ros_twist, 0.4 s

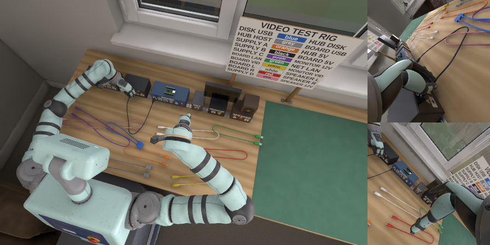R 432 -270 1055, 0 0 -100, 100 0 0, 81, tips 13 -10 103, 18 89 104, 3 90 105. L 644 93 796, -2 -1 -100, 10 100 -1, 5, tips 14 -32 104, 20 -49 106, 6 -50 107. Base. Camera 174 -351 1792, 36 11 -93, 26 -97 -1

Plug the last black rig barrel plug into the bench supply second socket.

right_twist: {linear: {x: -0.001, y: 0.001, z: 0.000}, angular: {x: 0.00, y: 0.00, z: 0.00}}
right_gripper: {position: 0.081}
right_thumb: {thumb_x: 0.000, thumb_y: 0.000, thumb_z: 0.000}
right_index: {index_x: 0.000, index_y: 0.000, index_z: 0.000}
right_middle: {middle_x: 0.000, middle_y: 0.000, middle_z: 0.000}
left_twist: {linear: {x: 0.004, y: 0.002, z: -0.007}, angular: {x: 0.00, y: 0.00, z: 0.00}}
left_gripper: {position: 0.000}
left_thumb: {thumb_x: 0.000, thumb_y: 0.000, thumb_z: 0.000}
left_index: {index_x: 0.000, index_y: 0.000, index_z: 0.000}
left_middle: {middle_x: 0.000, middle_y: 0.000, middle_z: 0.000}
cmd_vel: {linear: {x: 0.000, y: 0.000}, angular: {z: 0.000}}
